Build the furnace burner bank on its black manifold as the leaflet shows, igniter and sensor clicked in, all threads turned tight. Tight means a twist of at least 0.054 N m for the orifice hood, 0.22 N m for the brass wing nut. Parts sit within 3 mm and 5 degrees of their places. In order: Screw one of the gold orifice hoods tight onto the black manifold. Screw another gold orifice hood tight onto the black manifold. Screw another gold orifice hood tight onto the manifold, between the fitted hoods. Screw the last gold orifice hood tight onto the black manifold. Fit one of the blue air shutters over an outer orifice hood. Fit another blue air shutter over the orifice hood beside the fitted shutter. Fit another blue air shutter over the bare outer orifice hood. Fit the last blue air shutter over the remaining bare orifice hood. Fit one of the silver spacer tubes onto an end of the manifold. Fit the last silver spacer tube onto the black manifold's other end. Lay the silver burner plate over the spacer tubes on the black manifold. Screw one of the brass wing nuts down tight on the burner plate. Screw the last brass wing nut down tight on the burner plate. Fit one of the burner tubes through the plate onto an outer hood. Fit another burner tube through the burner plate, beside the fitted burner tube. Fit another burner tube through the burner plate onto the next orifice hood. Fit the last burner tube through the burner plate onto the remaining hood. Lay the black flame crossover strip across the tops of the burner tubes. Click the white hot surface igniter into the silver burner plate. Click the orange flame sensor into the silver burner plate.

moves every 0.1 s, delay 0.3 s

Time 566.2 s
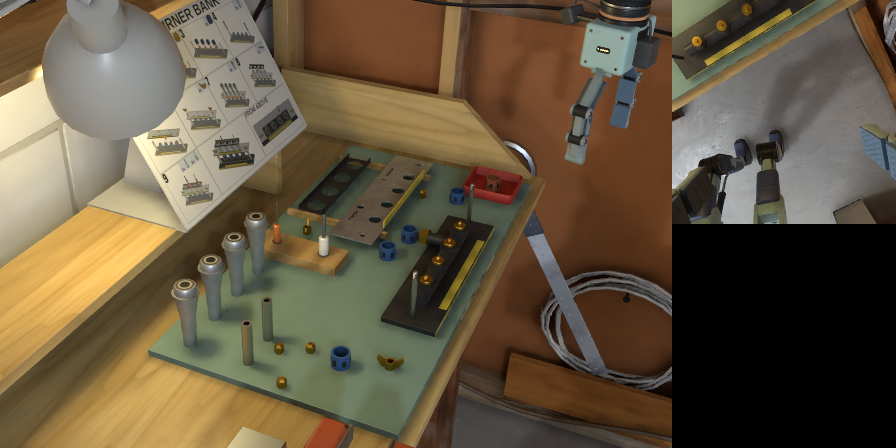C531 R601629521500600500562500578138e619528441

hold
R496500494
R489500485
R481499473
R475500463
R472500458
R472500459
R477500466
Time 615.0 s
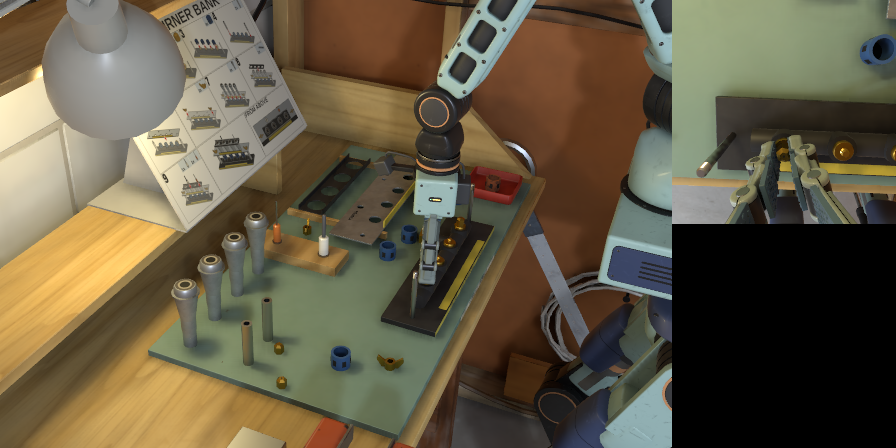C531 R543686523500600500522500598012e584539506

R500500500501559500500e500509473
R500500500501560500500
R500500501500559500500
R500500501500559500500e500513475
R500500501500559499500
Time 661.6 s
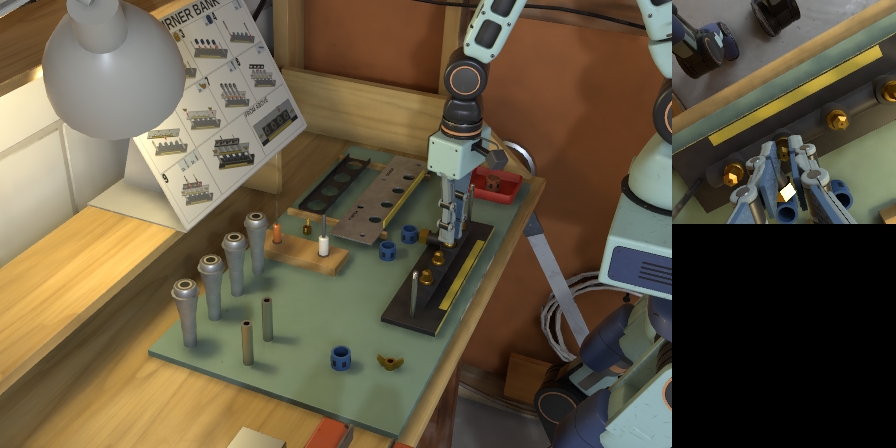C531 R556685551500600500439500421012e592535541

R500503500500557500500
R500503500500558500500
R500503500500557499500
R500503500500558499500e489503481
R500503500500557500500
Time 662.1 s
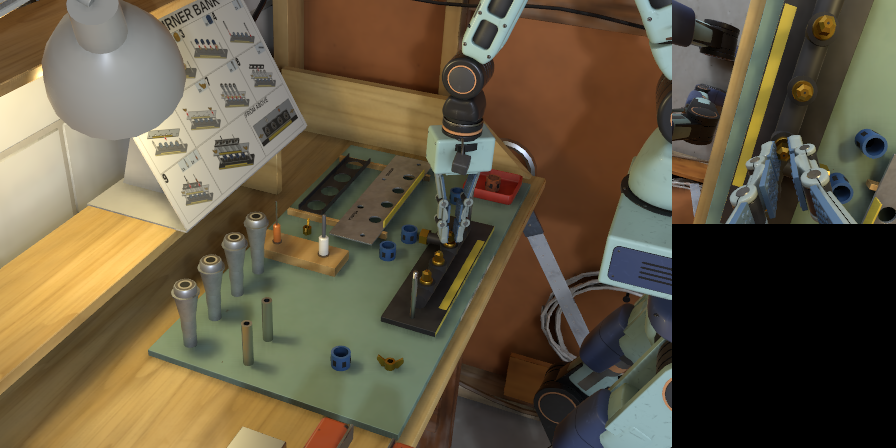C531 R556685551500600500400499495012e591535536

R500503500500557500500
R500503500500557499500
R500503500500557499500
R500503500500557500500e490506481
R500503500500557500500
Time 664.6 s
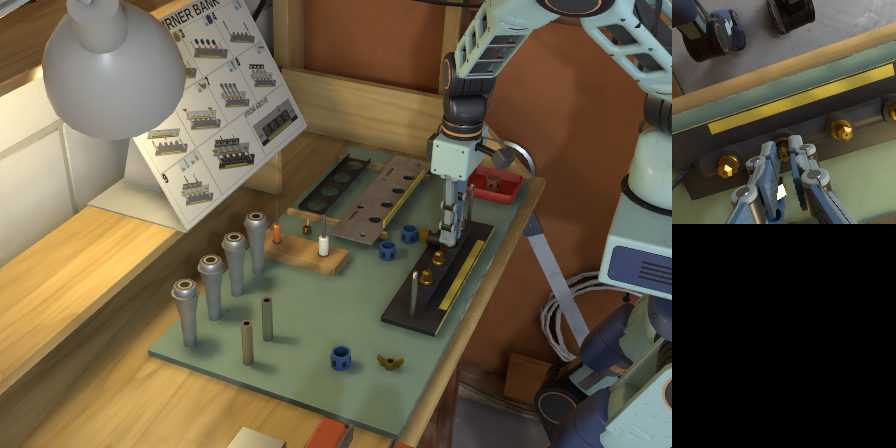C531 R556685551499600500445500416012e573557486

R500502500500512499500
hold
hold
R500502500500500500511
hold
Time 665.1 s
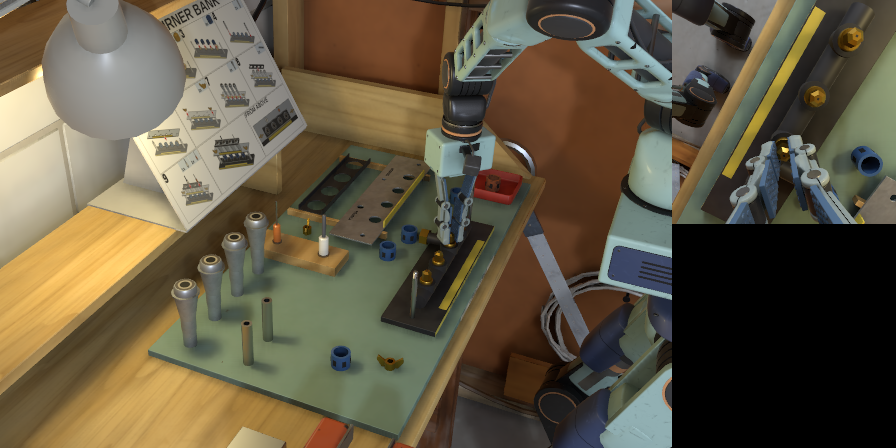C531 R556685551500600500407500464012e571563481

hold
hold
R500500500500496500500
R500500500500475500500e502496502
R500500500500453500500
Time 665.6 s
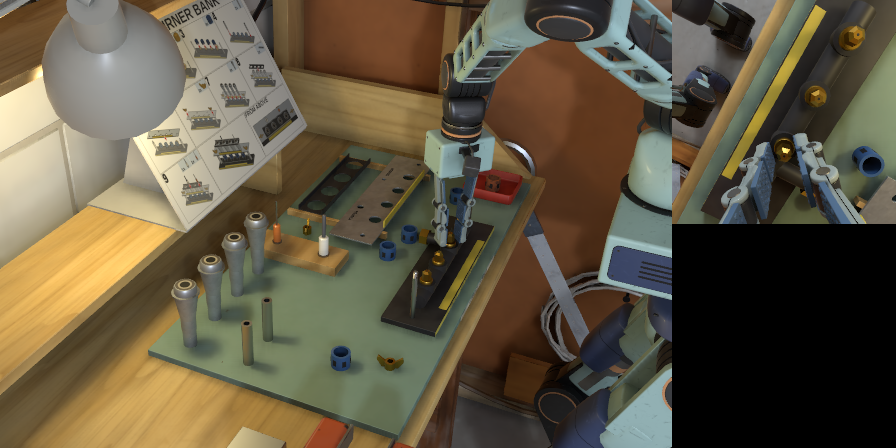C531 R556686551500600500407500464023e571563481

R500500500500443500500
R500500500500441500500e505484514
R500500500500440500500
R500500500500441500500e506485516
R500500500500441500500
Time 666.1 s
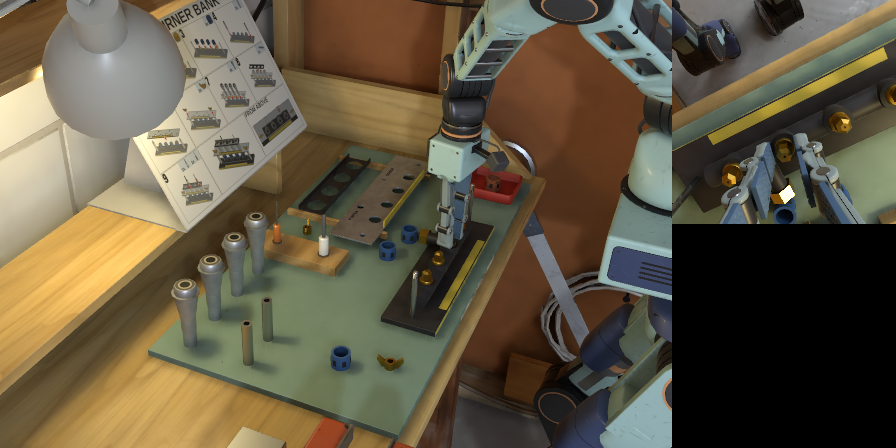C531 R556686551500600500452500412024e572559485

R500500500500441500500e507485518
R500500500500440500500
R500500500500440500500e507485521
R500499500499441500500
R500499500499441500500
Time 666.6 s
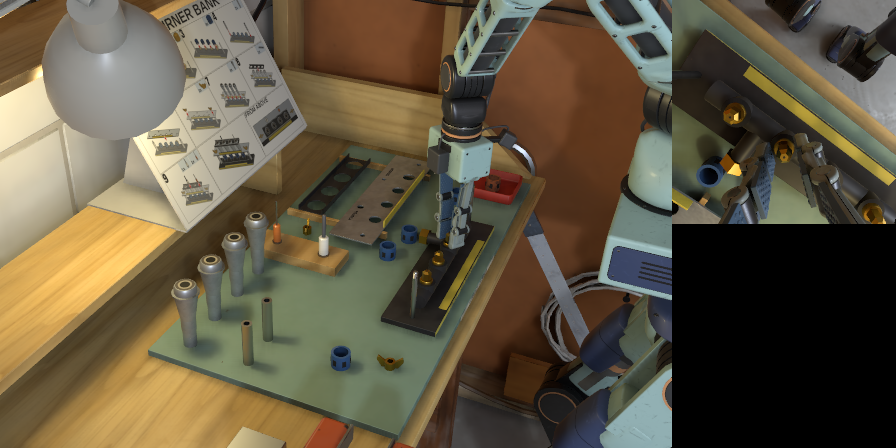C531 R556686551500600501558501418024e575551494

R500500500500441500500e508489520
R500500500500441500500
R500500500500440500500
R500500501500441500500
R500500500500441500500e507493518
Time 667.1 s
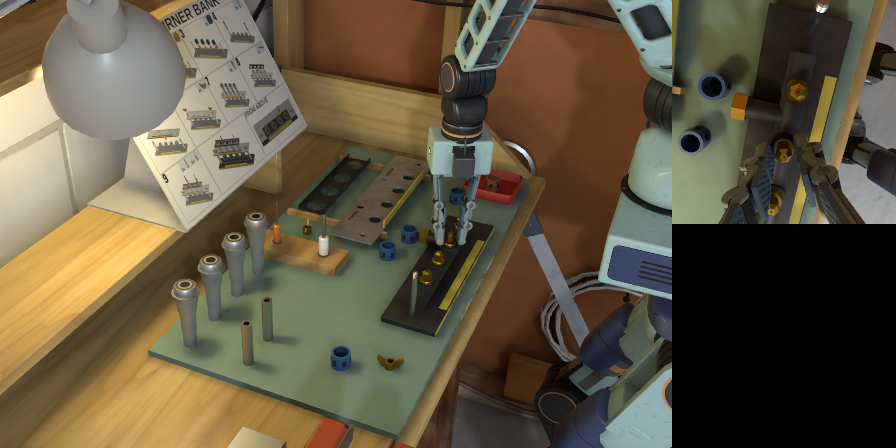C531 R556686551500600500599500517023e579543506

R500500499500441500500
R500500500500440500500
R500500500500441500500
R500500500500441500500
R500500500500442500500e506497515
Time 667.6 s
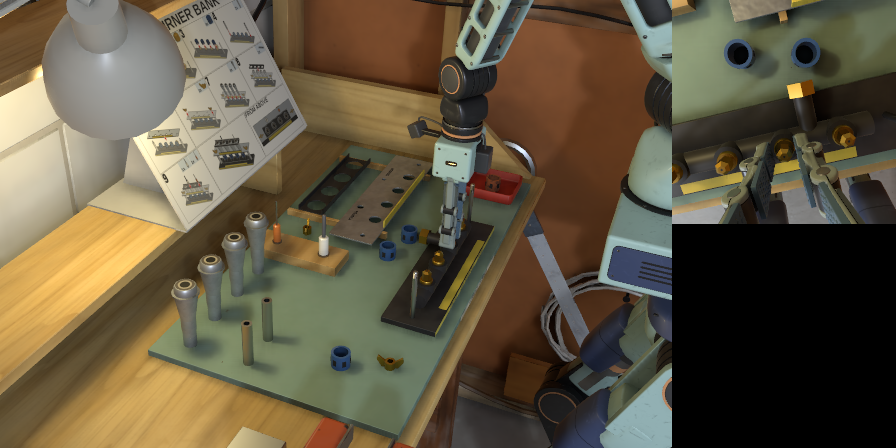C531 R556686551500600500527500596024e583539518

R500500500500441500500
R500500500500441500500
R500500500500441499500
R500500500500440500500
R500500500500441500500
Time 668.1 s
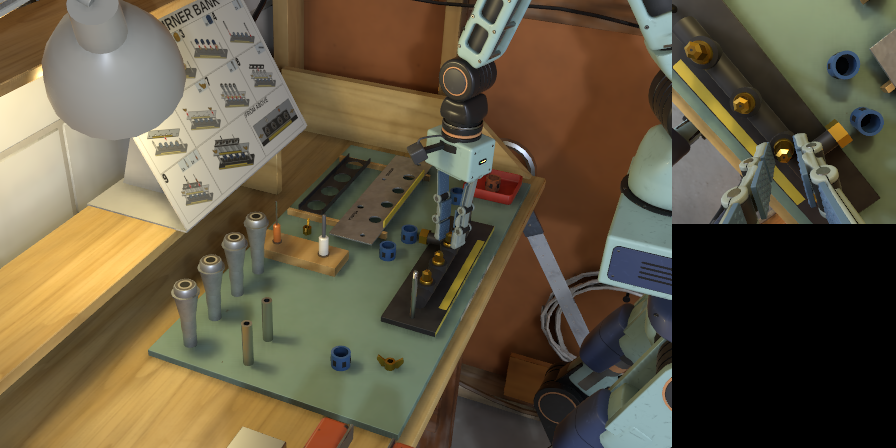C531 R556686551500600500425499567023e586536528

R500499500500445500500e505499513
R500500500500466500500
R500500500500489500477
hold
R500500500
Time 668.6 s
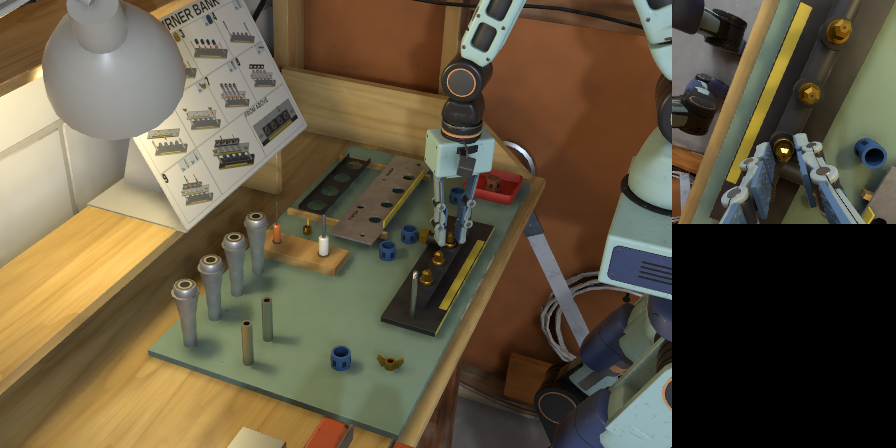C531 R556686551500600500405500468023e589536536

hold
R500500500500500500500
R500500500
hold
hold
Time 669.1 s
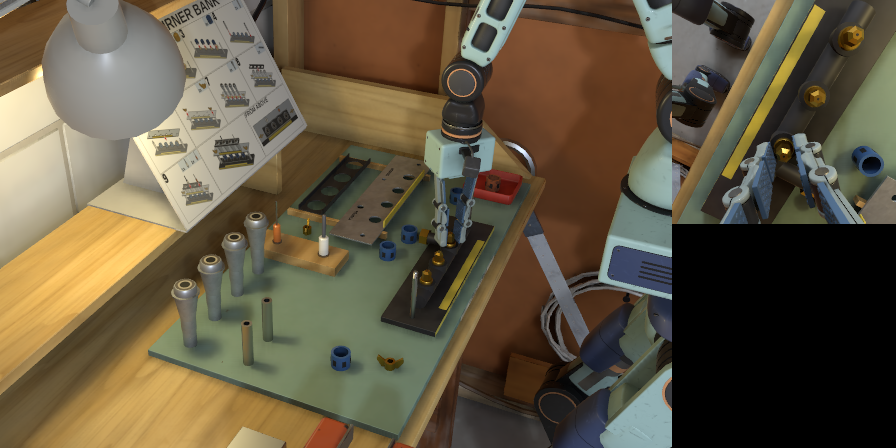C531 R556686551500600500406500465018e590536537

R500500500500504500500
R500500500500525500500
R500500500500547500500
R500500500500557500500
R500500500500559500500e494502482
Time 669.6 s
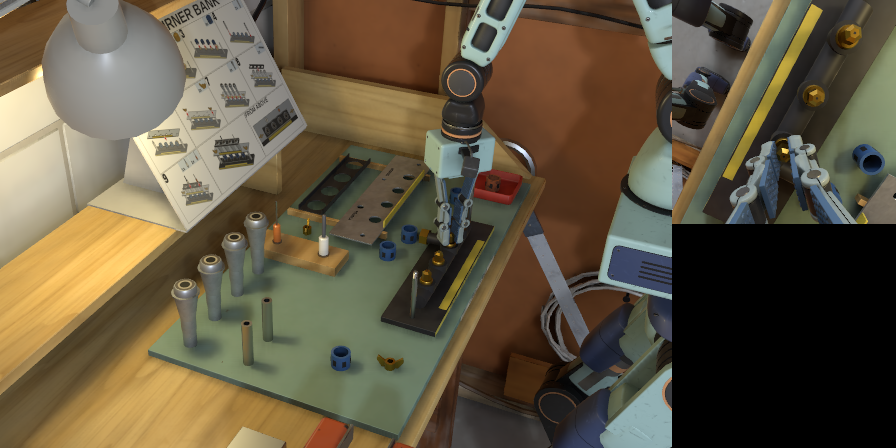C531 R556686551500600500404500471012e589536537

R500500500500559500500
R500500500500559500500
R500500500500559500500
R500500500500559500500e492504480
R500500500500559500500
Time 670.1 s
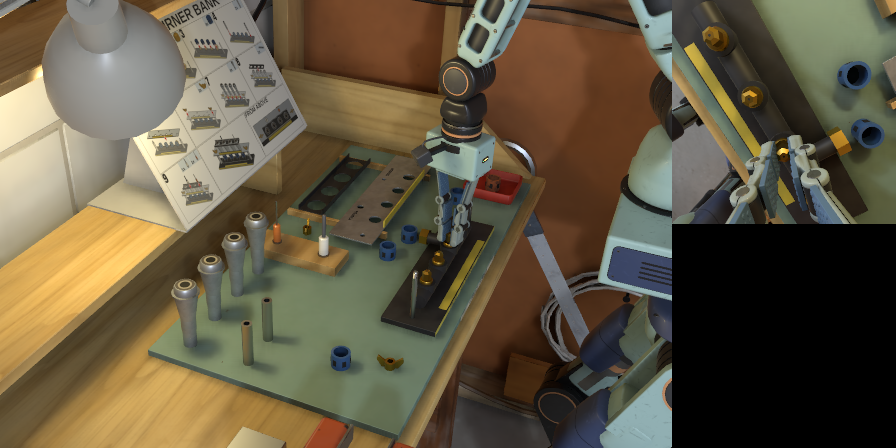C531 R556686551500600500429500571012e587536529

R500500500500559500500
R500500500500559500500
R500500500500560500500
R500500500500559500500e491508477
R500500500500558500500
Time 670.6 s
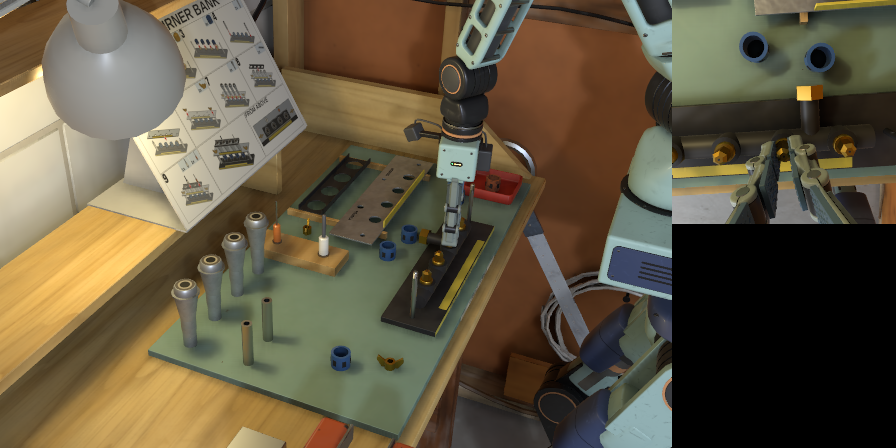C531 R556686551500600500533500594012e584538519

R500500500500559500500
R500499500500559500500
R500499500500559499500e491513475
R500499500500559499500
R500499500500559500500
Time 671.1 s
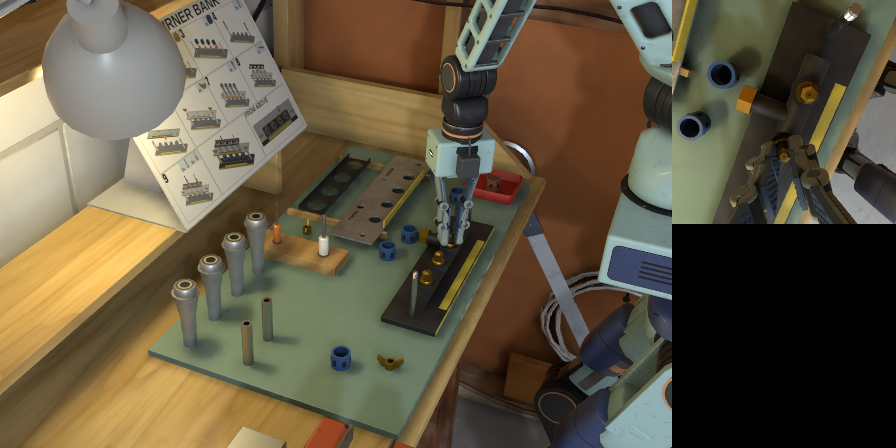C531 R556686551499600500599501511012e580542508

R500499500501559500500e493515477
R500499500501559500500
R500499500500560500500e493518478
R500499500500560500500
R500499500500559499500
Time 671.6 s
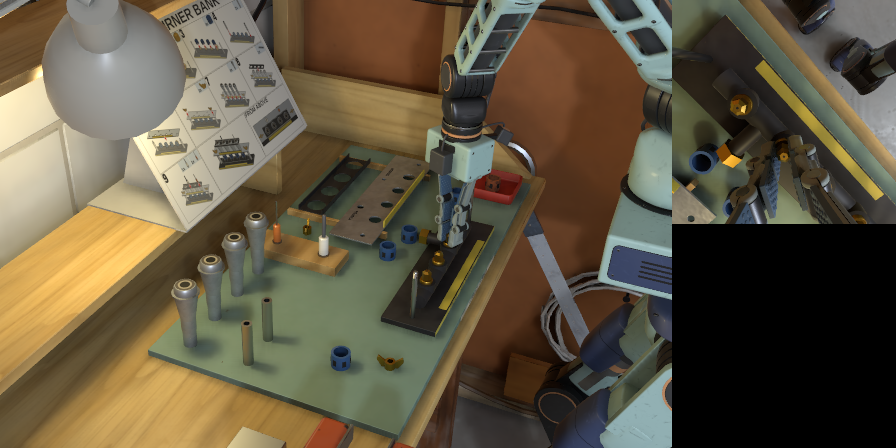C531 R556686551500600500554500416012e575550496

R500499500500559500500
R500499500501559500500e495517482
R500499500500559499500
R500499500500556499500
R500499500500535500500e499510490
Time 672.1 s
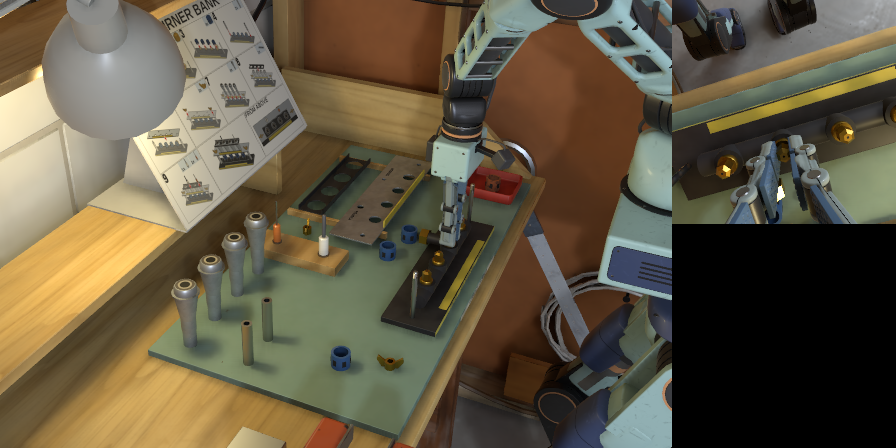C531 R556686551499600500447500415012e572558486

hold
hold
R500499500500500500500
hold
hold
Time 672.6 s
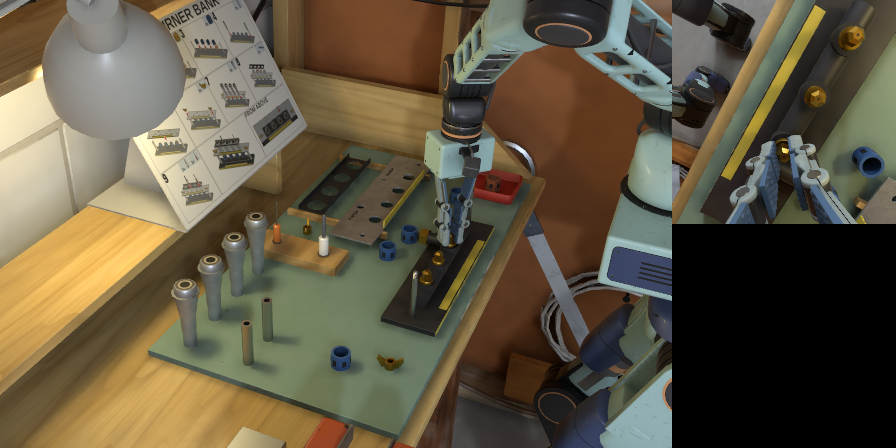C531 R556686551500600500407500464012e570565480

hold
hold
R500498500
hold
hold
R500498500500500500511
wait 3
R500500500500487500500
R500500500500463500500
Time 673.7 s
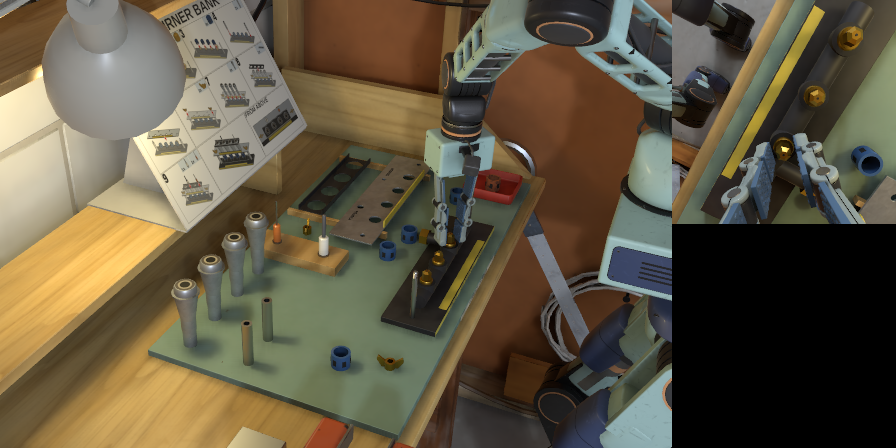C531 R556685551500600500407500464024e571564480

R500500500500446500500e504486511
R500500500500441500500
R500500500500441500500
R500500500500441500500e506484515
R500500500500440500500
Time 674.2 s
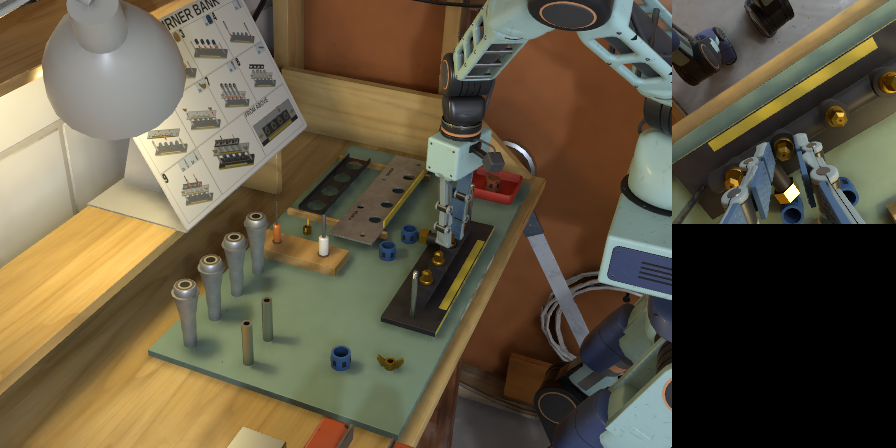C531 R556685551500600500443500418023e572561483

R500500499500440500500e507484517
R500499500500440500500
R501499500500441500500e508485520
R500500500500441500500
R500500500500440500500e508487522
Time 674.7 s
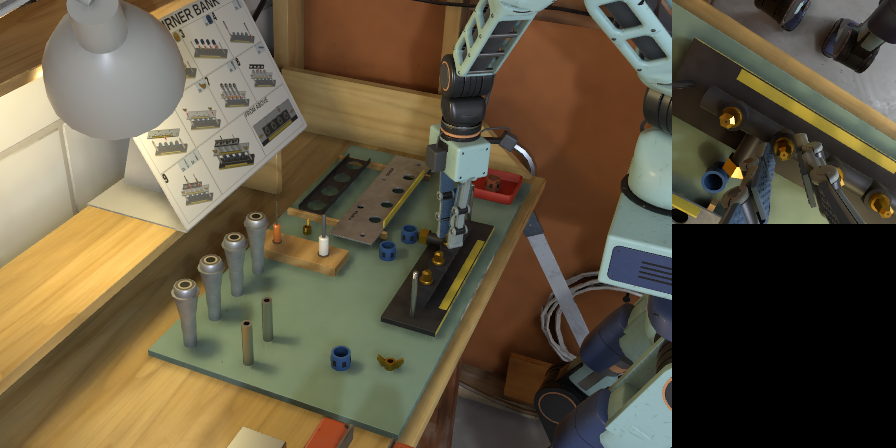C531 R556685551500600501549500413024e575552493

R500500500499441500500
R501500500499440500500
R500499501500440500500e508490520
R500499500500440500500
R500500499500441500500
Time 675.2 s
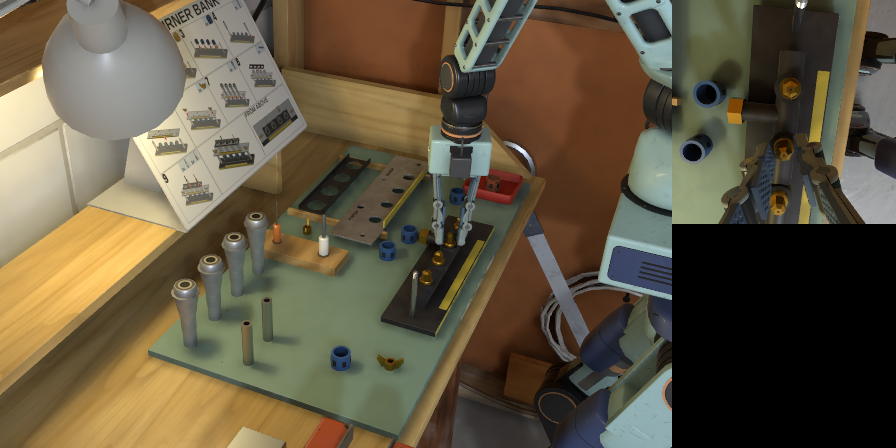C531 R556686551500600500600500505024e579544504

R500500500500442500500
R500500500500441500500
R500500500500441500500e506495517
R500500500500441500500
R501500500500441500500
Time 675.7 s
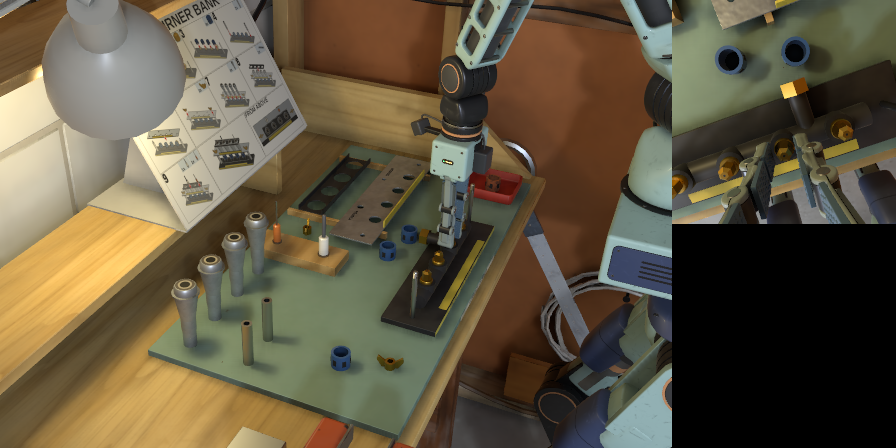C531 R556685551500600500538500593023e583539516

R500500501500441500500
R500500500500442499500
R500500500500441500500
R500500500500440500500e506498514
R500500500500441500500
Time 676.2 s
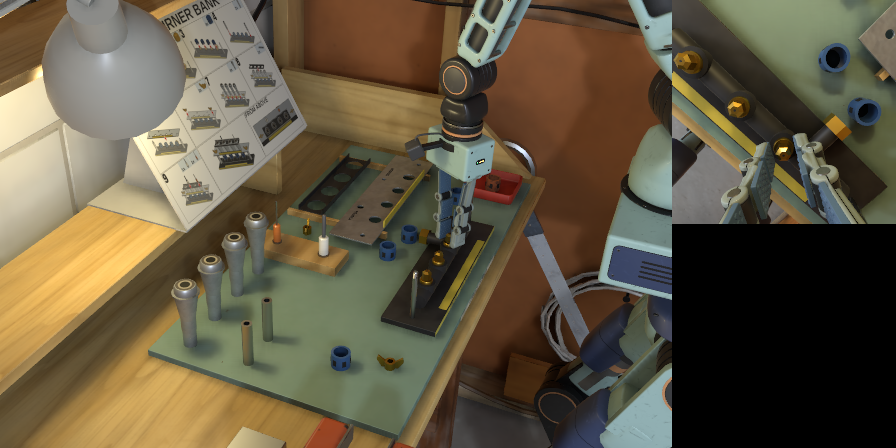C531 R556686551500600500434500575023e586536527

R500500499500441500500
R500500500500455500500
R500500500500478500500
R500500500500495500476
hold
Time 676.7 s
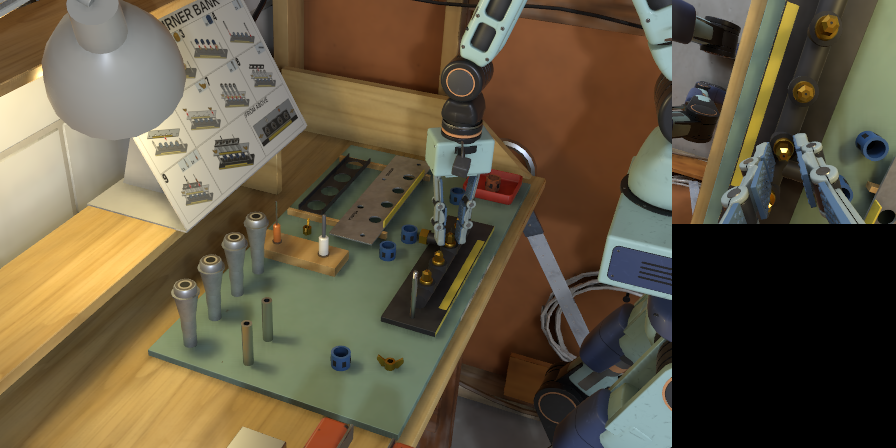C531 R556686551500600500403500474024e589536535

hold
hold
hold
hold
R500500500500513500500
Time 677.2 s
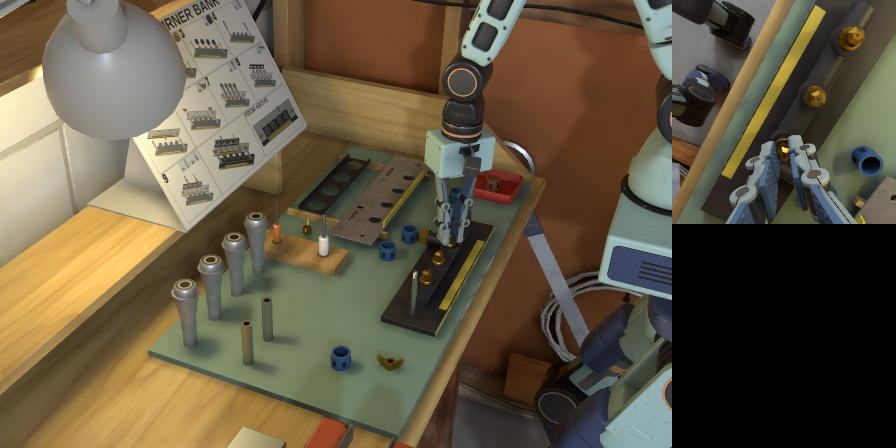C531 R556686551500600501407500464013e590535537

R500500500500535500500
R500500500500551500500e494501485
R500500500500556500500
R500500500500556500500
R500500500500556500500
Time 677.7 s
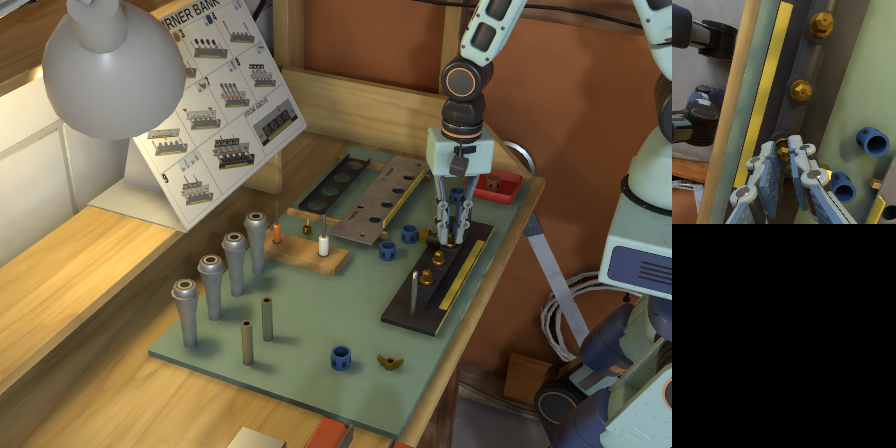C531 R556686551500600500400500498012e589535535

R500500500500556500500e493503482
R500500500500556500500
R500500500500556500500
R500500500500556500500
R500499500500556500500e493505480
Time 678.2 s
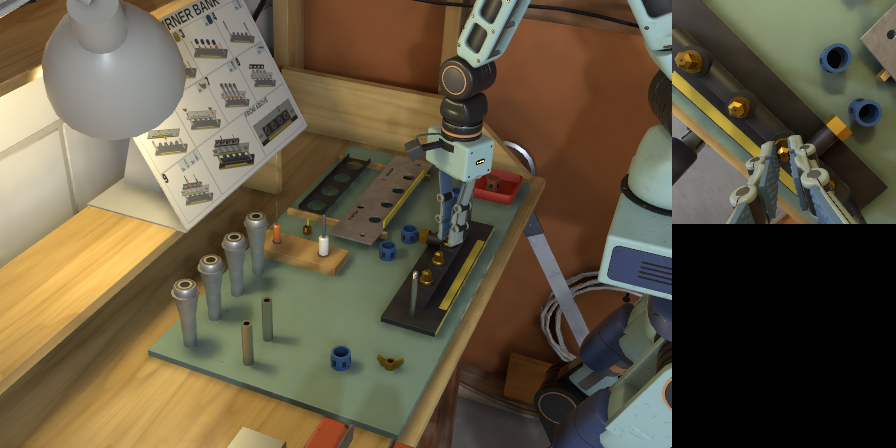C531 R556686551500600500450500587012e586536526

R500499500500556500500
R500499500500556500500
R500499500500556500500
R500499500500556500500e492509477
R500499500500556500500
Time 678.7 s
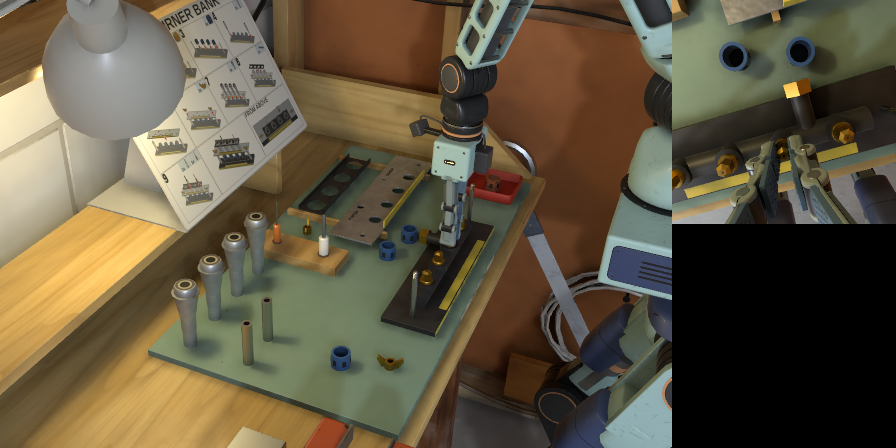C531 R556686551500600500552500585012e583539517

R500499500500556499500
R500499500500556499500
R500499500501557500500
R500499500501556500500e493514476
R500499500500556500500
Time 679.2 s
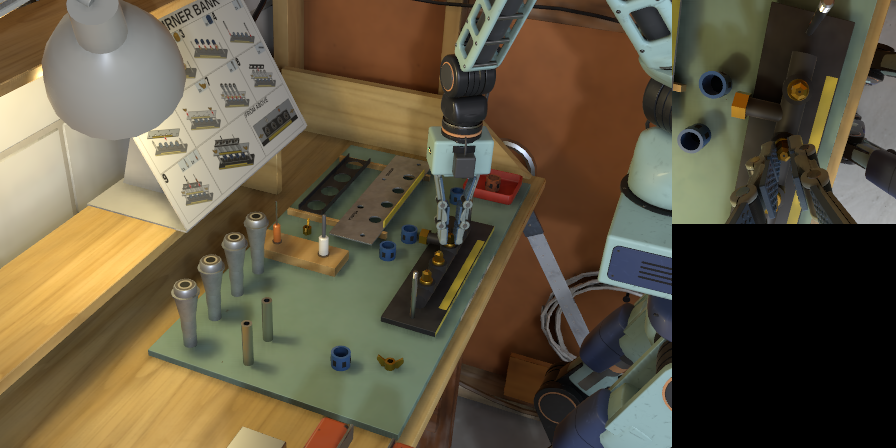C531 R556686551500600500600500496012e579544506

R500499500500556500500
R500499500500556500500e493516478
R500499500500557499500
R500499500500557499500
R500499500501556500500
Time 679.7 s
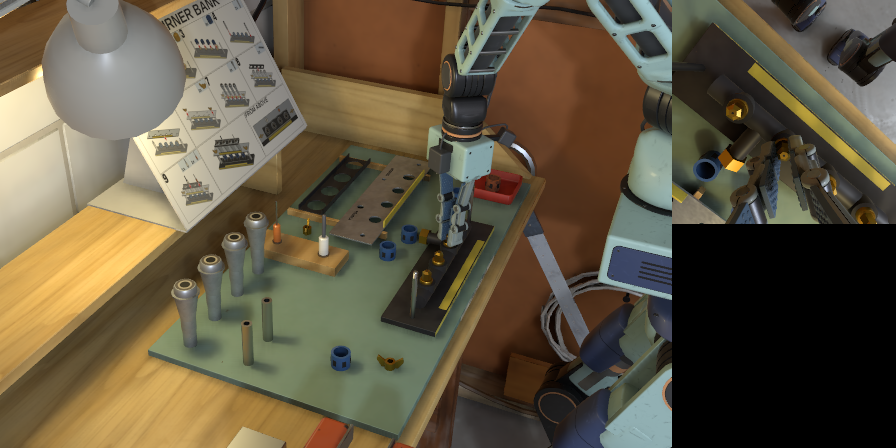C531 R556686551499600500545500411012e575550495

R500499500501556500500e496515483
R500499500500556500500
R500499500500543500500
R500499500500521500500
hold
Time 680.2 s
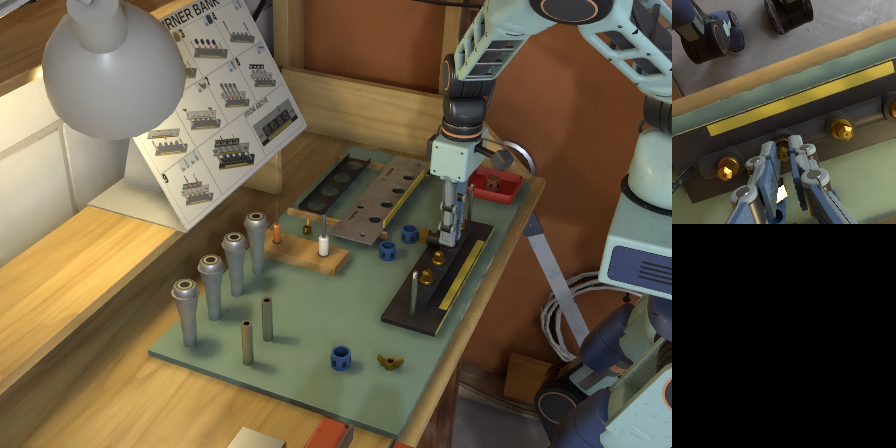C531 R556686551499600500444500417012e572559485

R500499500500502500500
hold
hold
R500499500500500500510
Re500503497
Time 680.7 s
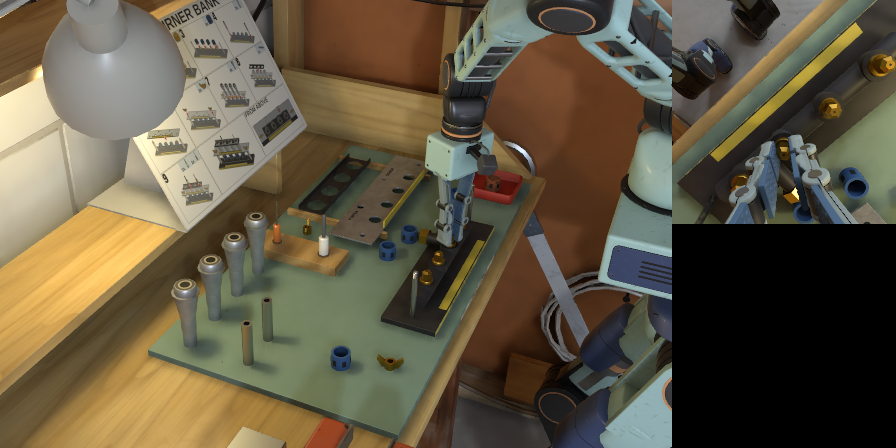C531 R556685551499600500422500437013e571562482

hold
hold
hold
hold
hold
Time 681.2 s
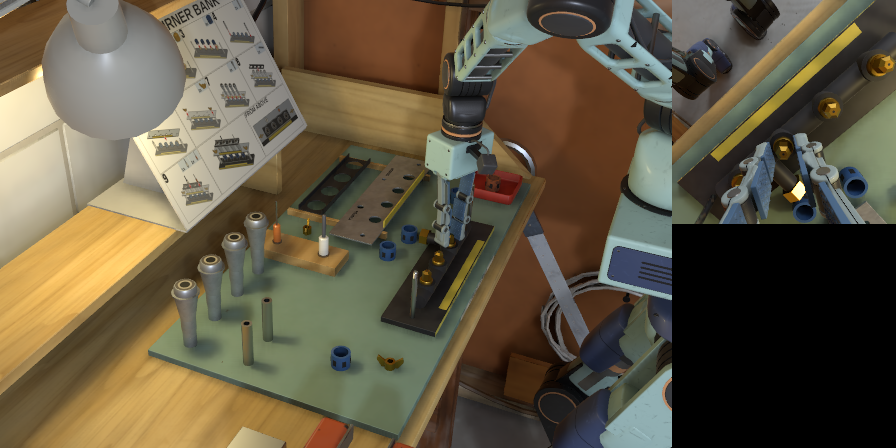C531 R555685551499600500422500437024e571562482

hold
R500501500
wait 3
R498489503500497500500
R494478508500491500517
R484478521500477500500
R474485533500464500500
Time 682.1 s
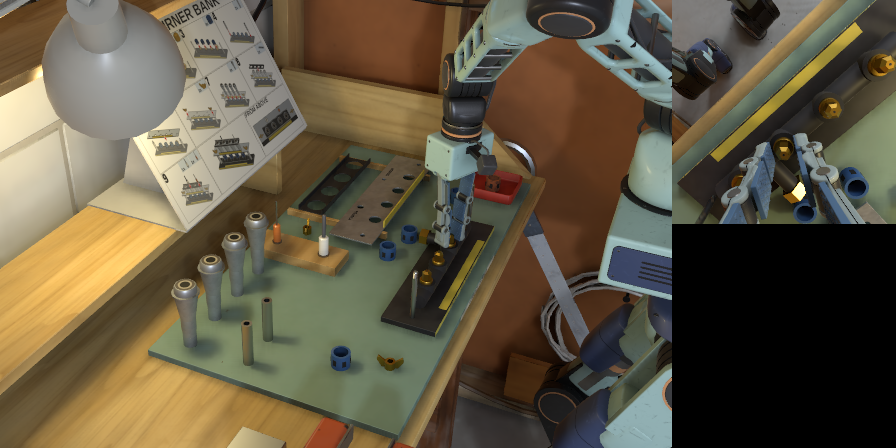C531 R556685551500600501423500436024e571563482

R471499538500459499500
R473511535500462500500e476510537
R482518523500475501500
R492519511500488501500
R498512503
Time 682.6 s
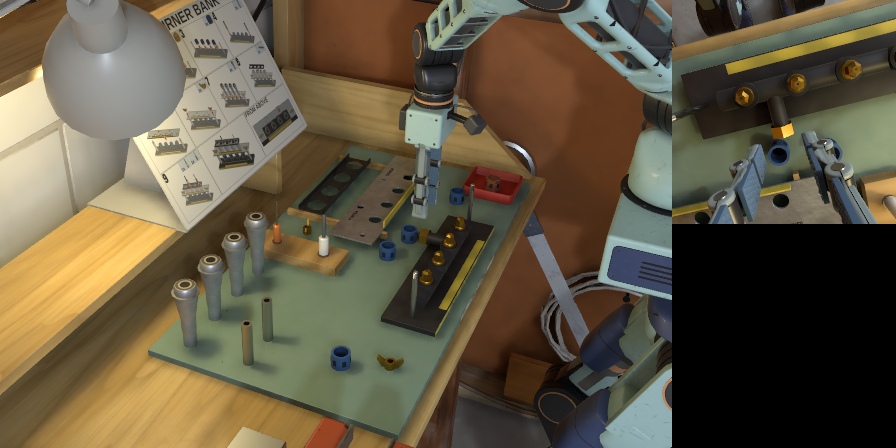C531 R544678565500600500468500405041e568559493

hold
R500501499
hold
R500502499
R500508500
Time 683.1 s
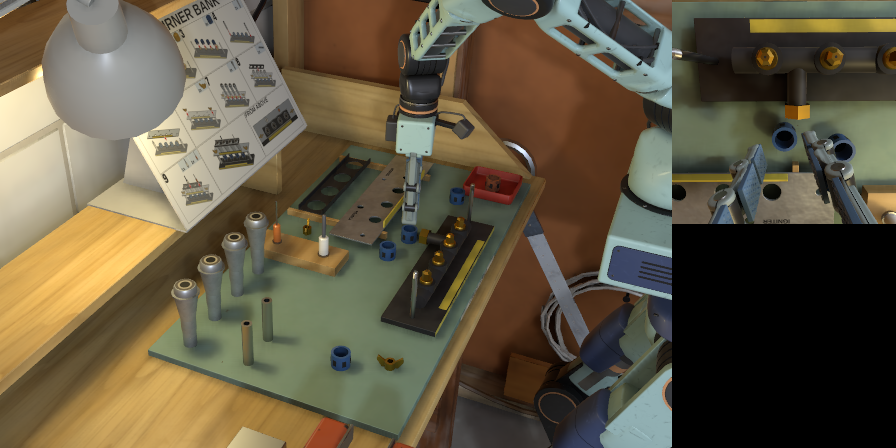C531 R540685570500600500485500401041e561563501

R501516500
R500520500
R500519500
R500516501
R500511500
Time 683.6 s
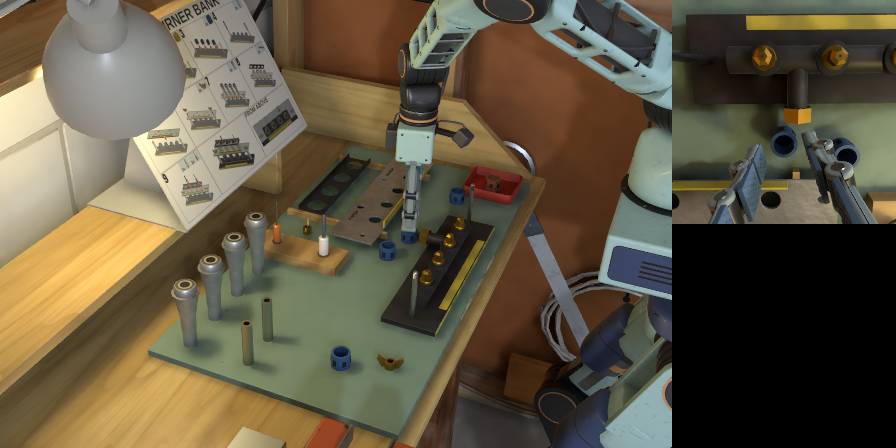C531 R540689570500600500484500401041e560565502

hold
R500501500
hold
hold
R500500500500500500460
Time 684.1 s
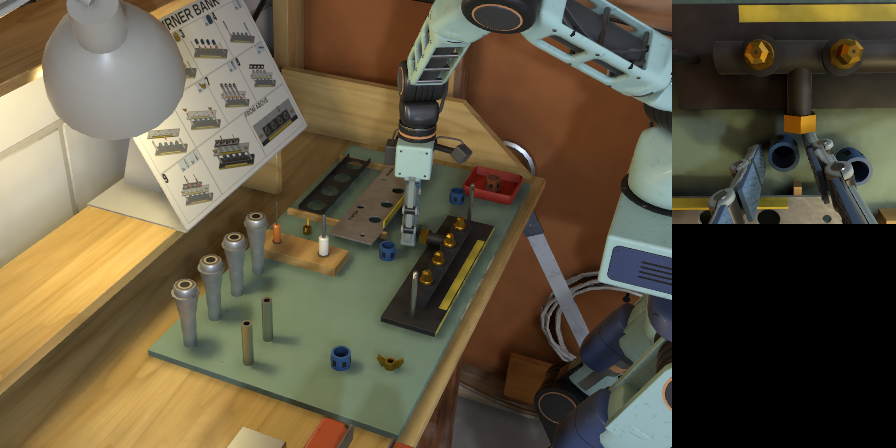C531 R540696570500600500484500401041e557569504

hold
hold
hold
hold
hold
R500494500
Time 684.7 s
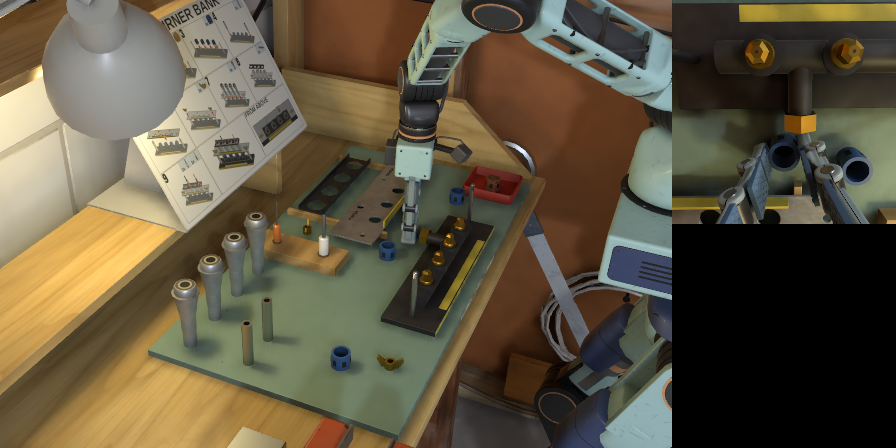C531 R540696570500600500484500401028e557569504

R500484500
R502472499500499500500e512486490
R504461498500498500500
R513459496500494499500
R526464493500488499500
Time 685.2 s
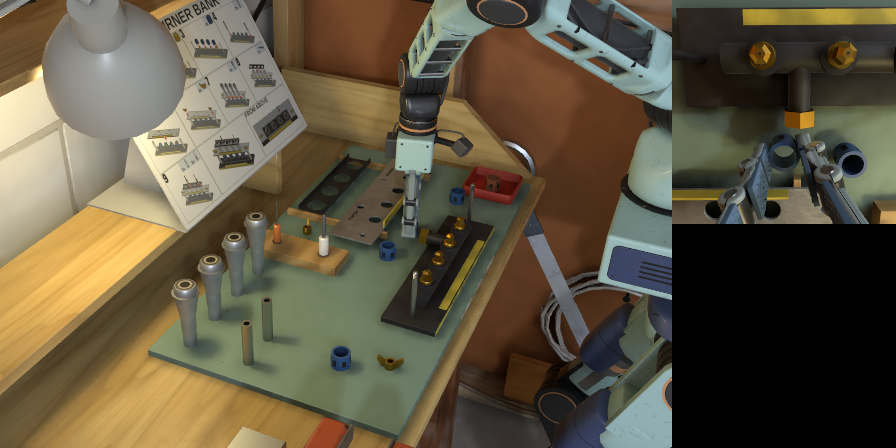C531 R541691570499600500485500401028e558567504

R536478490500483500500
R541494489500481500500
R536505491500484499500e514485504
R524510494500490498500e503495504
R511510497500494498500e498500504
